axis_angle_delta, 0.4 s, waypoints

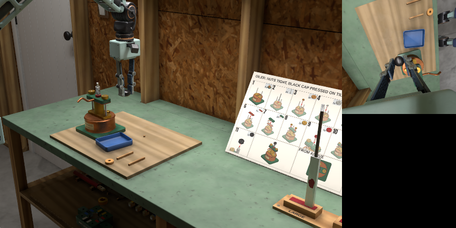R 608 0 192, -2 1 -100, -100 0 2, 30. Base. Camera -305 -1131 650, 66 66 -36, 70 -71 0

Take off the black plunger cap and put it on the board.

position: 1.0 -1.9 -9.0; rotation: -0.26 -0.96 -0.10 0.4; gripper: 0.0
base: 0.0 0.0 0.0
